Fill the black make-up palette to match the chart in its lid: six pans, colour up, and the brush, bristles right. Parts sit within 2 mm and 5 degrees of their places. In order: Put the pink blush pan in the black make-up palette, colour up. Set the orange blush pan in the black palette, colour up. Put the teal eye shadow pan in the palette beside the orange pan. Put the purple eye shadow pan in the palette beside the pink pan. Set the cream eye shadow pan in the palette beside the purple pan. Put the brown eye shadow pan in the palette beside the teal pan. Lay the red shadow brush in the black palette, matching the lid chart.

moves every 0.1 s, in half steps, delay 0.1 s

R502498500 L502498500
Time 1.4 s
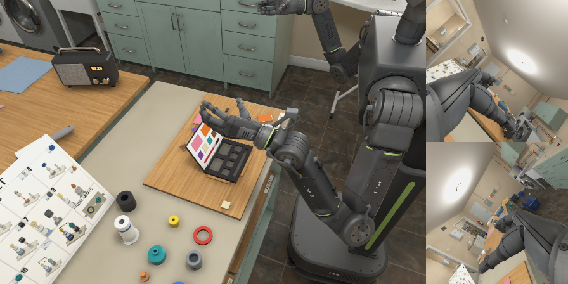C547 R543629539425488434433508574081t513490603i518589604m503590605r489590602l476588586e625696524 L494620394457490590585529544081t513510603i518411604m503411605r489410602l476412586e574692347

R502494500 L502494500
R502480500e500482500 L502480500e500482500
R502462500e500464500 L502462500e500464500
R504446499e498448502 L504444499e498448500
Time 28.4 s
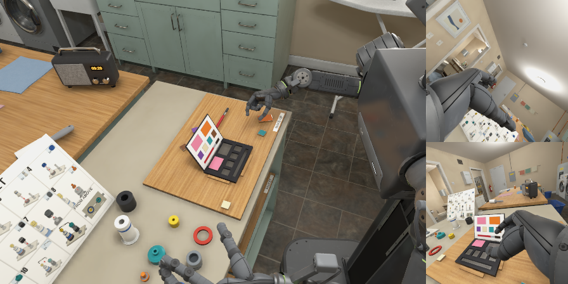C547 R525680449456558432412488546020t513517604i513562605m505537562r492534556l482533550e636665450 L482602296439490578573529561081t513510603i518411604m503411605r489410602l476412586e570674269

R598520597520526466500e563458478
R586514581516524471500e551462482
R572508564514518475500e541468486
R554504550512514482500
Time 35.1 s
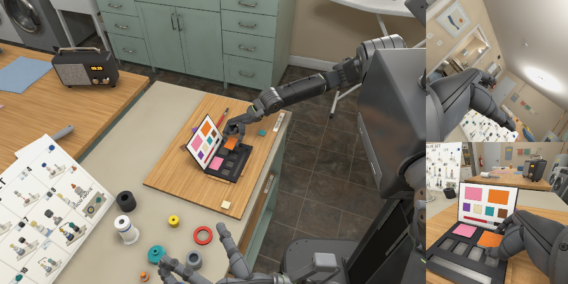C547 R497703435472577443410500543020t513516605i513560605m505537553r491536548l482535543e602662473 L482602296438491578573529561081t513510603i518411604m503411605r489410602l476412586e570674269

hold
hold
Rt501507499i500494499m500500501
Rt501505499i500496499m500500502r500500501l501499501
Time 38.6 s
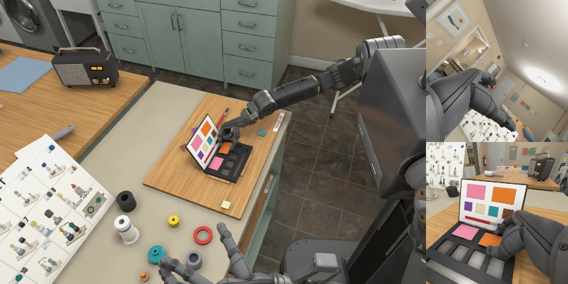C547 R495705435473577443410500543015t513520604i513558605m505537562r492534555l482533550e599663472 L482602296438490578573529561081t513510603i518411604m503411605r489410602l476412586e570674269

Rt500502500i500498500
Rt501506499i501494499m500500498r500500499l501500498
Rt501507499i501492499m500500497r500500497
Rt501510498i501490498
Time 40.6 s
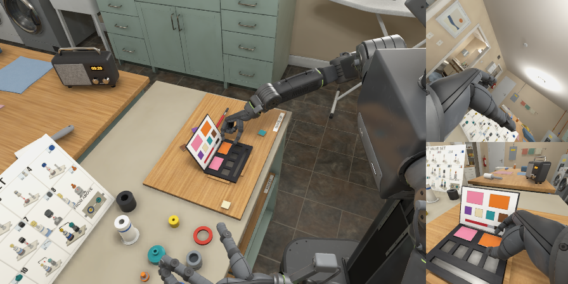C547 R499699438473577443410500543022t512515605i513564606m505537563r492533556l482533550e605657477 L482602296438490578573529561081t513510603i518411604m503411605r489410602l476412586e570674269

R596486557500512500500
R613488567500516500500
R621490571500518500500
R617494569500516500500
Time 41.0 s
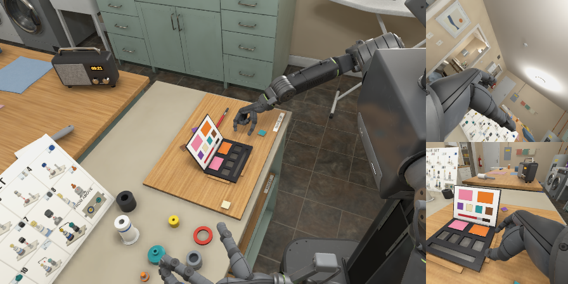C547 R515697448469577445413500550025t512513605i513566606m505537563r492533556l482533550e623645478 L482602297439490578573529561081t513510603i518411604m503411605r489410602l476412586e570674269

R604502561500514500500
R575518540500510500500e569474469
R544532521500508500500e540506470
R519528506
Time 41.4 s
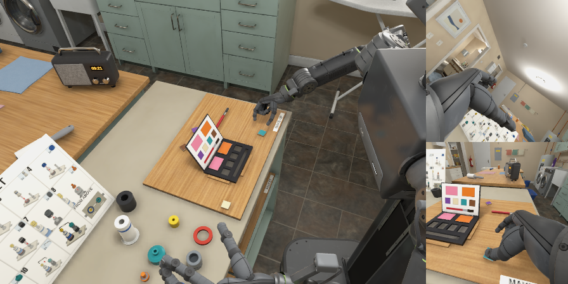C547 R531698457464577447417500556025t512513605i513566606m505537563r492533556l482533550e637639473 L482602296439490578573529561081t513510603i518411604m503411605r489410602l476412586e570674269

R507518500
hold
hold
hold
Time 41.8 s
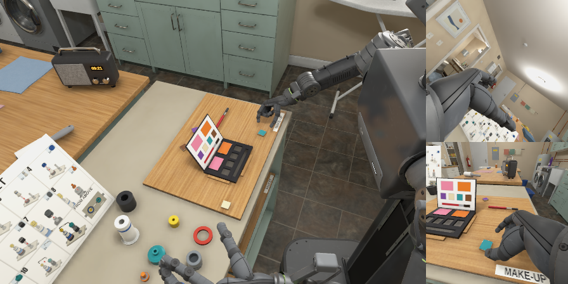C547 R532701457464577448418500557025t512513605i513566606m505537563r492533556l482533550e637640472 L482602296438490578573529561081t513510603i518411604m503411605r489410602l476412586e570674269

R497508492t501503500i500497500
R490518485t500506499i500495499m500500499r500500499
R487530482t500503500i500498500m499500500r500501500
R487534482i500499500m499500500
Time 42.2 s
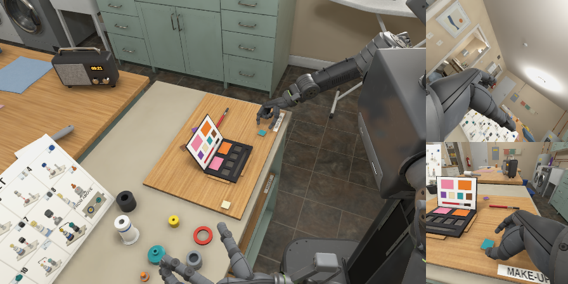C547 R531704456464577447418500557019t512517604i513562605m505537562r492534555l482533550e636644471 L482602296438490578573529561081t513510603i518411604m503411605r489410602l476412586e570674269

R492532486t500499500m500500501
R495524489
R498516494
R500510497r500499500
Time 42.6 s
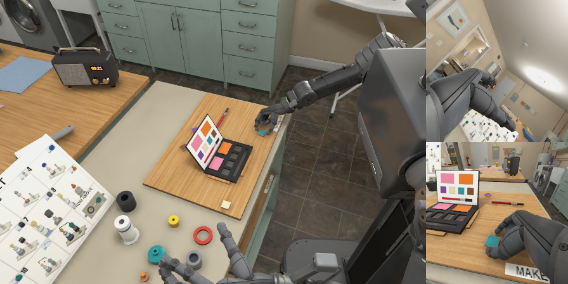C547 R530708454464577448418500557021t512516604i513563605m505536563r492534556l482533550e635649469 L482602296438490578573529561081t513510603i518411604m503411605r489410602l476412586e570674269

hold
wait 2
Rt500504500i500495500
hold
hold
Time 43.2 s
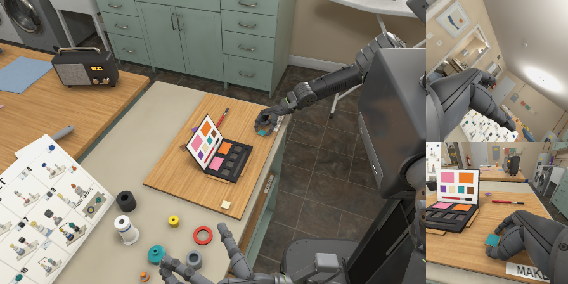C547 R530709454463577447418500557020t513517604i513562606m505537563r492533556l482533550e635649469 L482602296438490578573529561081t513510603i518411604m503411605r489410602l476412586e570674269

R502502499t499504500i499494499
Rt499504500
Ri500494499
Rt499504500i500494500
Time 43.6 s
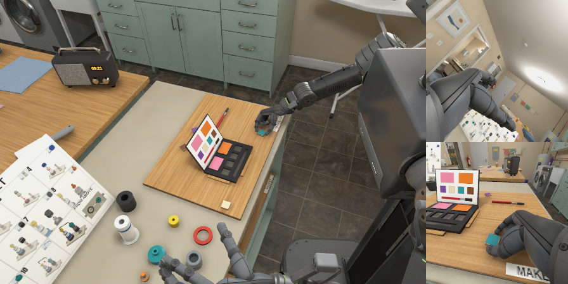C547 R530709454463577448418500557015t513521605i512560605m505537563r492533556l482533550e635649469 L482602296438490578573529561081t513510603i518411604m503411605r489410602l476412586e570674269

Rt499504500
Rt499502500i500498500m500500499
Rt500506498i501494498m500500498r500501499l500500499
Rt500509497i501491497m500500497r500500497l500500498
Rm500500497l501500498
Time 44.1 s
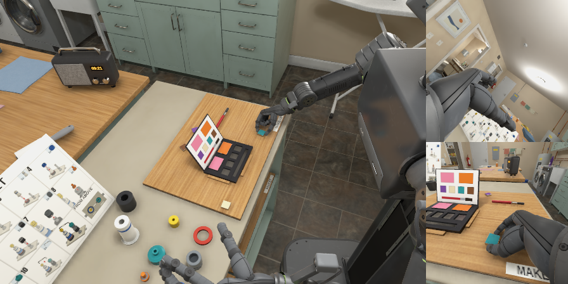C547 R530709454463577448418500557012t514522604i513557605m505537561r492534555l482533549e635649469 L482602296438490578573529561081t513510603i518411604m503411605r489410602l476412586e570674269

Rt500510498i501492498m500500497l501500498
Rm500500497r500500498l501500498
Rr500500498
Rm500500497r500500498l500500498
hold
Rm500500497r500500498l500500498
R499498498
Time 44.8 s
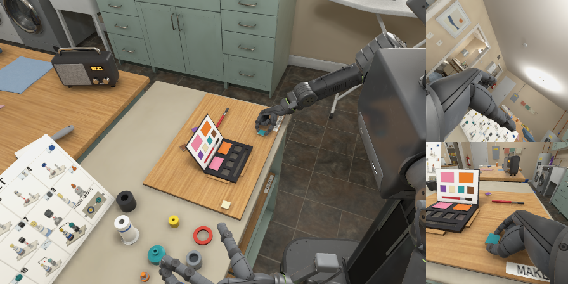C547 R530709454464577447418500557011t514523604i513557605m505537555r492533550l482533545e635649469 L482602296438490578573529561081t513510603i518411604m503411605r489410602l476412586e570674269

R495484493
R486468483500498500500m500501499r500501498l500501499
R459460456500492500500t499507498i500494499r500501499
R434464427500486500500t500505499i500496500m500500501r500502500l500501500
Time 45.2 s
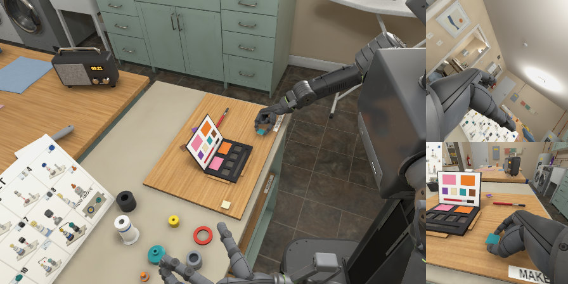C547 R527705451464577447417500556012t513523604i513557605m505537553r492534548l482534544e634650469 L482602296438490578573529561081t513510603i518411604m503411605r489410602l476412586e570674269

R411472404501482502500m500500502l500500501
R402480395501480502500i501494499r499501501
R405488400500480500500t501506499i501492498
R415498413500482500500t501507499
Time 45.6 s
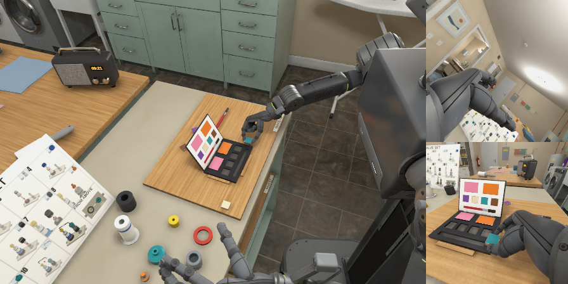C547 R512702434470577444412500547012t513523604i513557605m505537555r491535549l482534545e618663467 L482602296438491578573529561081t513510603i518411604m503411605r489410602l476412586e570674269

R434512441t501508498i501492498r500500499
R455522468500492500500t500510498i501491498m500500499l500501499
R476520487m500500498r500501498
Rl500501499
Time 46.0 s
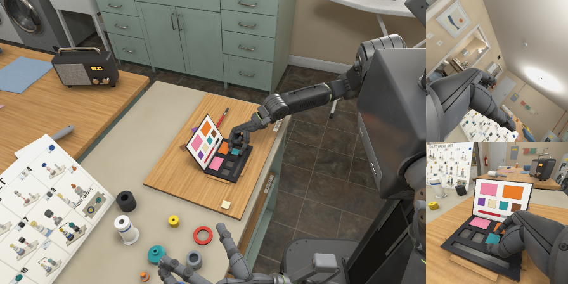C547 R502704427474577442409500542012t513523605i512557605m505537554r491535548l482535544e607669464 L482602296438490578573529561081t513510603i518411604m503411605r489410602l476412586e570674269

Rt501508498i501492498
Rt501505499i501495499
Rt501504499m500500502r500499501l501499501
Rm500500503r500499502l501499502
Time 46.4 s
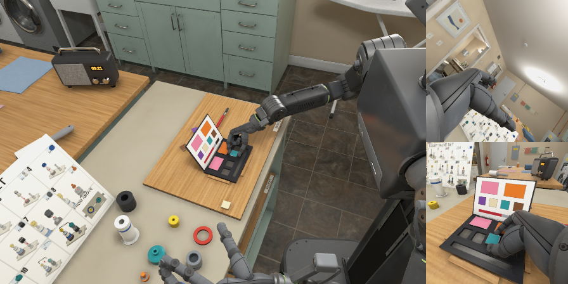C547 R502705427474577442409500541012t513523605i512557605m505537554r491536548l482535544e607669464 L482602296438490578573529561081t513510603i518411604m503411605r489410602l476412586e570674269

R503500500501502502500i501495499
R503504500500504500500
R502504499500504500500
R502504499500504500500
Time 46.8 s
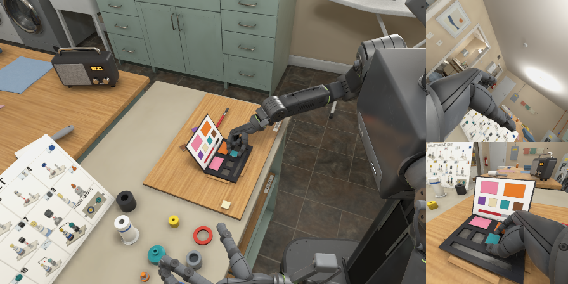C547 R502705427473577443410500543012t513522605i513557605m505537556r491535550l482534545e607670463 L482602296438490578573529561081t513510603i518411604m503411605r489410602l476412586e570674269

hold
R503502500
hold
hold
hold
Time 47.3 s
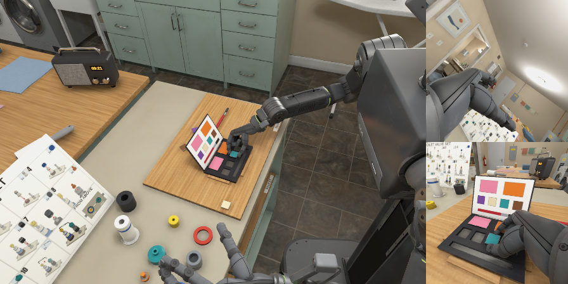C547 R502706427472577443410500544012t513522605i513557605m505537556r491535550l482534545e608670462 L482602296438490578573529561081t513510603i518411604m503411605r489410602l476412586e570674269

Rt500504499i500497499m500500501r500500501
Rt500501500i500499500r500500501
Rt500499500i500501500m500500499r500500499
Rt500498500i500501500m500500499r500500499
Rt500498500i500502500
Rt500497500i500502500
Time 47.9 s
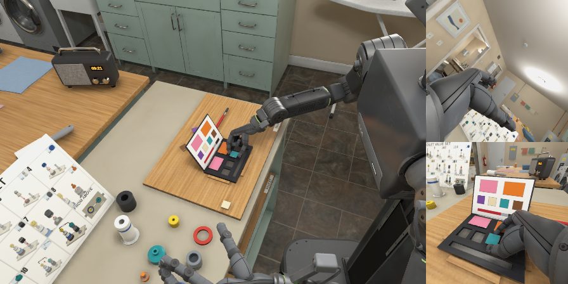C547 R502706427472577443410500544015t513521605i513559605m505537556r492535550l482534545e608670462 L482602296438490578573529561081t513510603i518411604m503411605r489410602l476412586e570674269

Rt500497500i500502500m500500501r500500501
Ri500501500m500500504l500499502
Rm500500505r500500502l500499503
R500496500l500499503
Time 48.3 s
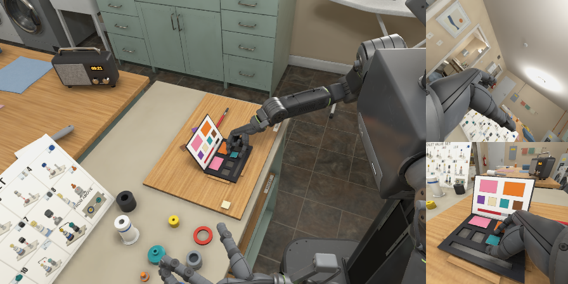C547 R502706427472577443410500544018t513518605i513561605m505537558r492535551l482533546e608670462 L482602296438490578573529561081t513510603i518411604m503411605r489410602l476412586e570674269

R498492501m500500503r500500502l500500503
R491492504
R486492508r500500502
R489490508
